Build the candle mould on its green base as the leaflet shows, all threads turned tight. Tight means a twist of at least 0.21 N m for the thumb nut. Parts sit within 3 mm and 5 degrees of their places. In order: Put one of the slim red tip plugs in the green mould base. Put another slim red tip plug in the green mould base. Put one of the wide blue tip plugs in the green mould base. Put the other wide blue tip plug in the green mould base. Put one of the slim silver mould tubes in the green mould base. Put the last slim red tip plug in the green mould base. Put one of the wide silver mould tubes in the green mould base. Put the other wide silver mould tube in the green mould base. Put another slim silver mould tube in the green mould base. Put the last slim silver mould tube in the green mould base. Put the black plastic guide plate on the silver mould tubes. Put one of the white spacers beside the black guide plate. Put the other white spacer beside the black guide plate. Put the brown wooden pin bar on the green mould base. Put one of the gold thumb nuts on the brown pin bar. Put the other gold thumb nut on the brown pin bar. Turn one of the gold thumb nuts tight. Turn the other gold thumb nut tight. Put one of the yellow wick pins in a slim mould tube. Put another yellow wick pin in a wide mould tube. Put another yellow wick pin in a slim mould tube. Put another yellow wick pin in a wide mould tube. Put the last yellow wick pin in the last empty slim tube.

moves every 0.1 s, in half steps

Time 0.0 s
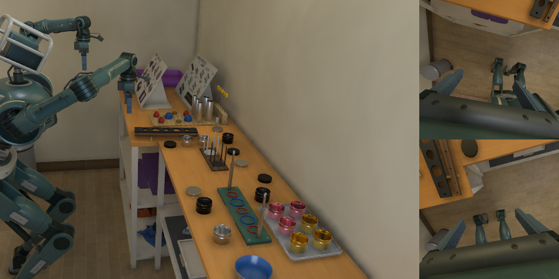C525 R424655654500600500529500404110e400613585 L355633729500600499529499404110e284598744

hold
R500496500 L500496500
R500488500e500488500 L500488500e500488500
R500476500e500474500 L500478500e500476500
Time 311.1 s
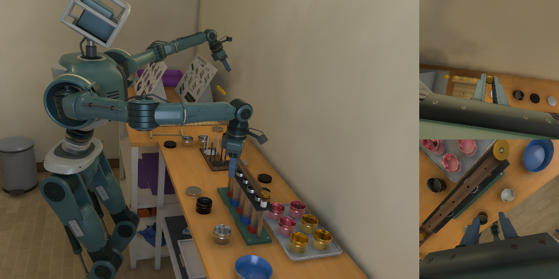C525 R538654527501600501480501402042e468598496 L541625761556582511520500402014e447605722

L498422444500516500500e499474498
L502446415500518500500e489492504
L502474398500518500500
L502492392498516501500
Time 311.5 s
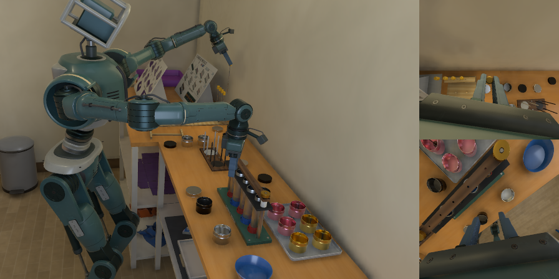C525 R538654527501600501480501402042e468598496 L541615742557582504507500400014e445602722

L502500392498516501500
L503502387500516500500
L503500387500516500500
L504500389498516501500
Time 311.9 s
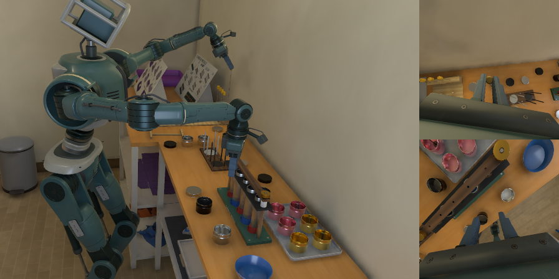C525 R537654527501600501480501402042e468598496 L542615717557582498495500400014e443603723

L504500389498514501500e513492494
L504500389498514501500e516486491
L504498389500516500500e523490488
L502498390500516500500
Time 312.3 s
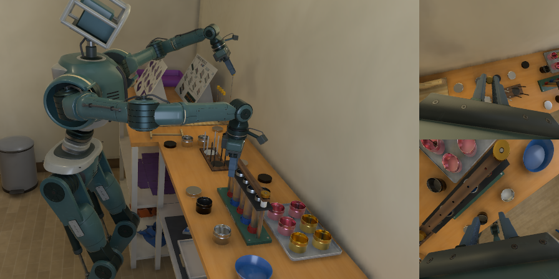C525 R538654527501600501480501402042e468598496 L543614692556582491484500401014e447602721

L502498390500516500500
L504498389498516501500
L504500389498516501500
L503498387500516500500e542482469
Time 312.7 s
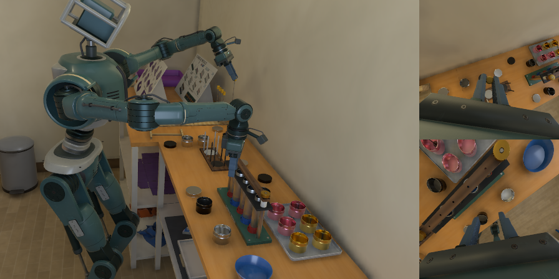C525 R538654527501600501480501402042e468598496 L544614668555582484472500404014e456600716

L504496389499516498500e542480467
L502498392499514498500e544484462
L502500390500514500500e547486457
L502498390500516500500e549484450
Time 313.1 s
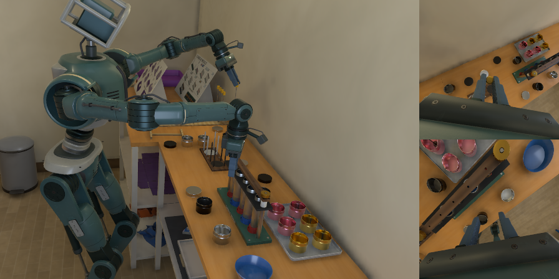C525 R538654527501600501480501402042e468598496 L545614643553582478462500408014e466596708

L502498390500516500500e544484450
L502498390500516500500e544484443
L504498389500516500500
L504498389500514500500
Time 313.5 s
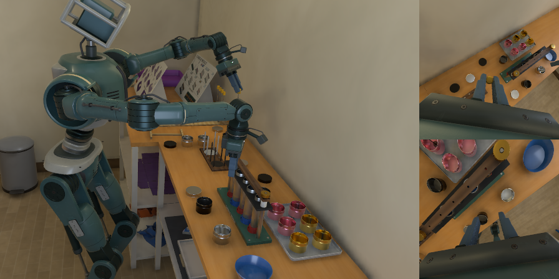C525 R537654527501600501480501402042e468598496 L545614618549582472451500413014e476592695

L502498390499514498500
L502498390497516499500e533486428
L502498392498516501500
L502496390500516500500
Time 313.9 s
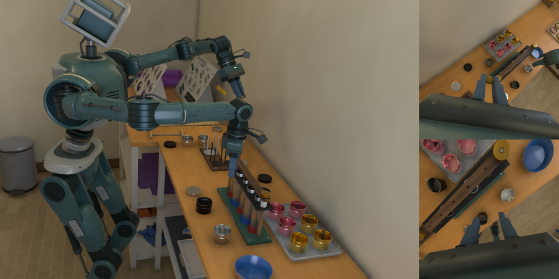C525 R538654527501600501480501402042e468598496 L546613594546582466441500419014e485589678

L502498390500514500500
L503498394499514498500
L501498407499512498500
L500500429499510498500e505494437
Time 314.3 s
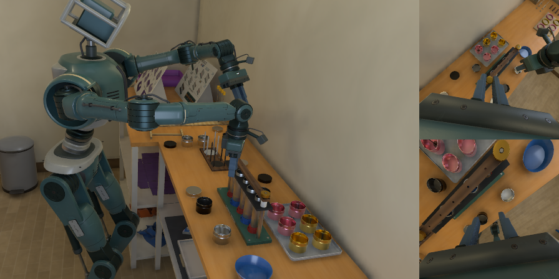C525 R538654527501600501480501402042e468598496 L546613572542582462433500426014e489589658

L500500460
L501498489500502500500
hold
hold
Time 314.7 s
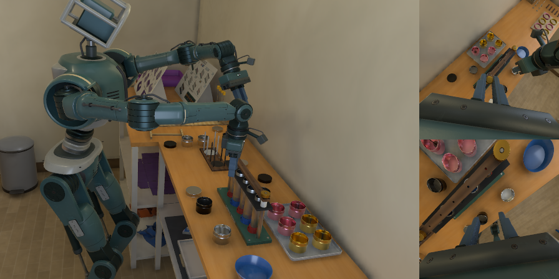C525 R538654527501600501480501402042e468598496 L546613569542582461432500427014e489588654

L500516500
L502530499499500498500
L504536501
L504532501
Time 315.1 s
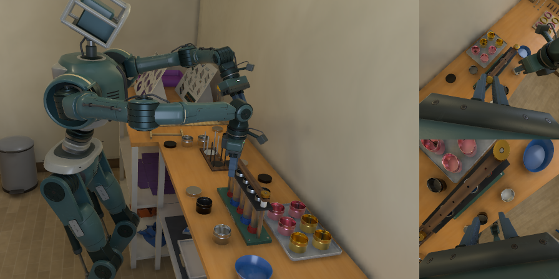C525 R538654527501600501480501402042e468598496 L547619569542582461432500427014e490591655

L503522501
hold
hold
hold
L496504501501500502500
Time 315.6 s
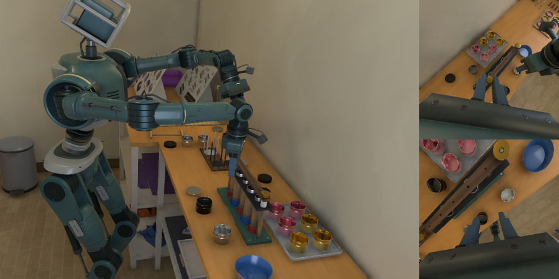C525 R538654527501600501480501402042e468598496 L547621569542582461432500427014e490592655

L494510502501500504500
L496514501
L498516501
hold
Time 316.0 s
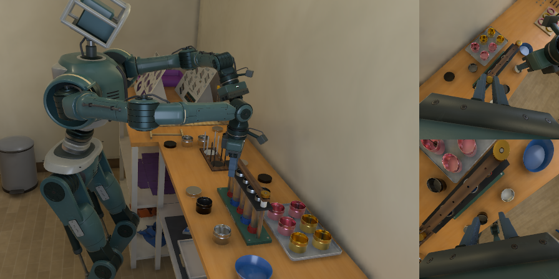C525 R538654527501600501480501402042e468598496 L546624569541583462432500427014e490594656

L500504500
hold
hold
L500524500
L499552498e503520509
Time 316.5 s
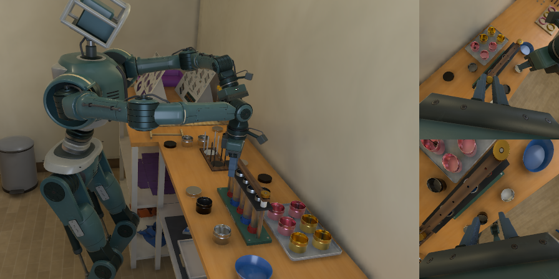C525 R537654527501600501480501402042e468598496 L546628569541583462432500427014e491595656

L499570498e504530511
L498578501498502501500e506536511
L500580500e504538511
L500580500500500500500
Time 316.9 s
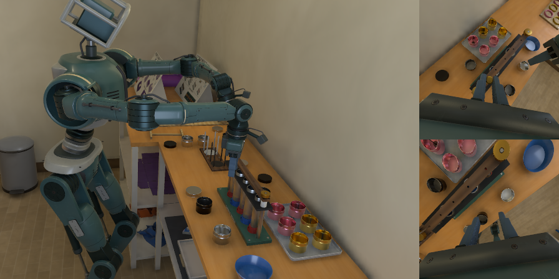C525 R538654527501600501480501402042e468598496 L546645569541582461432499427014e492602658

L499574498
L499562498
L497546499
L497534499
